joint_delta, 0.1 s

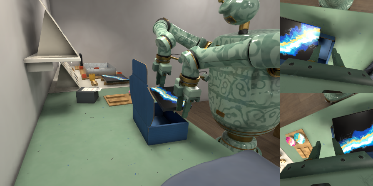R joints 132 22 -115 108 142 -100 108, 449 -115 170, -1 -22 -98, 0 98 -22, 38. L joints 118 40 -107 118 123 -80 97, 447 115 120, 1 -19 -98, 0 98 -19, 37. Torso joints 241. Base. Camera 782 675 391, -27 -92 -30, -96 27 2

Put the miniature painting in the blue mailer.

R498503505504496508499502 L499497505500503507500502 B498513499
